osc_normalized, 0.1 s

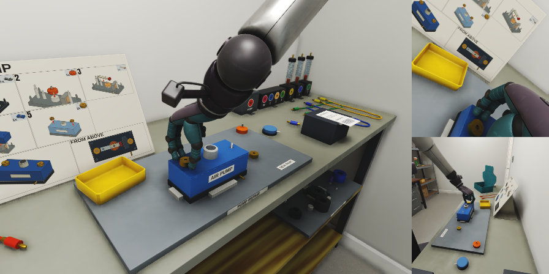R 484 288 99, 0 1 -100, 97 23 0, 31, tips 15 24 125, 24 70 125, 6 70 125, -10 41 65, -21 39 60. Camera 72 455 369, 80 -41 -45, -43 -90 5

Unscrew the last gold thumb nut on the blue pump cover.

[0.004, 0.005, 0.000, 0.003, -0.003, -0.339, 0.35, 0.000, 0.000, 0.000, 0.000, 0.000, 0.000, 0.000, 0.000, 0.000, 0.000, 0.000, 0.000, 0.000, 0.000, 0.000]
